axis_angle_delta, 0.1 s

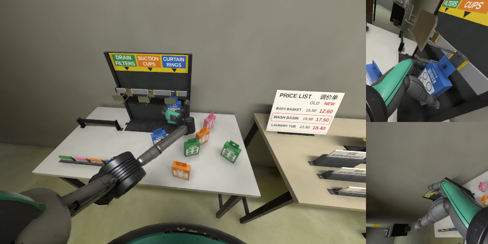R 408 -60 785, 14 99 0, 94 -14 -30, 96, tips 15 -12 123, 21 106 124, 4 106 125, -13 107 122, -28 104 102. L 678 124 188, 93 1 -38, 1 -100 -1, 96, tips 15 12 123, 24 -105 125, 6 -107 125, -10 -40 66, -22 -40 59. Base. Head 6 43. Camera 86 8 653, 72 7 -69, 10 -100 0

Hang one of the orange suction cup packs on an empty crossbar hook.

right position: 0.0 0.0 0.0
left position: -0.5 0.0 0.0; thumb: 0.0 0.0 0.0; index: 0.0 0.0 0.0; middle: 0.0 0.0 0.0; ring: 0.0 0.0 0.0; little: 0.0 0.0 0.0
base: 0.0 0.0 0.0
